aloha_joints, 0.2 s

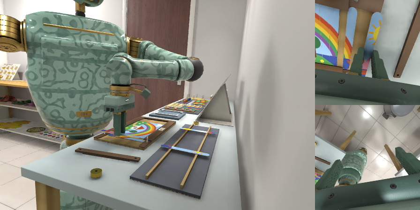R joints 125 52 -93 81 -130 138 158, 529 -356 324, 0 0 -100, 0 -100 0, 110. L joints 83 30 -92 124 107 -109 -12, 364 83 47, 0 0 -100, 64 -77 0, 17. Torso joints 272. Base. Camera 946 -106 240, -86 48 -16, 48 87 5
[1.450, 0.525, -1.601, 2.159, 1.863, -1.902, -0.202, 0.16, 2.173, 0.909, -1.623, 1.420, -2.272, 2.416, 2.759, 1.00, 0.272, 0.000, 0.000, 0.000]

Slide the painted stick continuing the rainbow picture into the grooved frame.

[1.397, 0.516, -1.612, 2.134, 1.793, -1.880, -0.224, 0.11, 2.173, 0.910, -1.623, 1.420, -2.272, 2.416, 2.759, 1.00, 0.272, 0.000, 0.000, 0.000]
